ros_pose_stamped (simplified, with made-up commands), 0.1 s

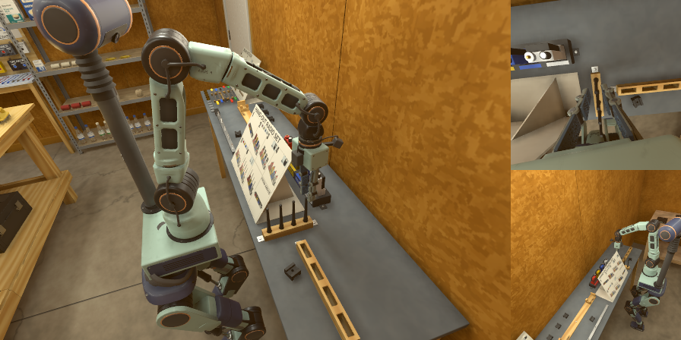R 409 -60 1010, 0 0 -100, 14 -99 0, 27. Base. Camera 113 -617 1590, 19 77 -61, 95 -30 -9
pose: {position: {x: 0.4086, y: -0.0598, z: 1.0102}, orientation: {x: 0.998, y: 0.068, z: -0.001, w: 0.002}}
gripper: {position: 0.0270}
base: {forward: 0.0000, left: 0.0000, turn_left: 0.000}

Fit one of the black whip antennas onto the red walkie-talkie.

pose: {position: {x: 0.4055, y: -0.0598, z: 0.9869}, orientation: {x: 0.998, y: 0.068, z: 0.004, w: 0.000}}
base: {forward: 0.0000, left: 0.0001, turn_left: 0.000}
